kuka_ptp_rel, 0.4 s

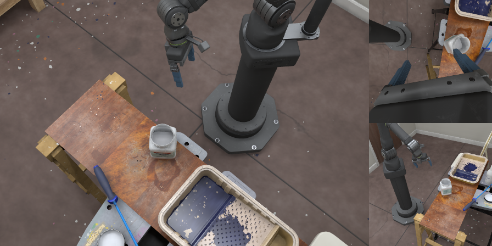R joints -28 13 99 19 70 44, 363 259 293, -15 27 -95, 40 90 19, 110. Camera 433 886 1350, -4 -39 -92, -100 9 1

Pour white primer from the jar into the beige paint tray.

PTP_REL {A1 3.49, A2 3.67, A3 1.70, A4 11.72, A5 -4.32, A6 2.66}
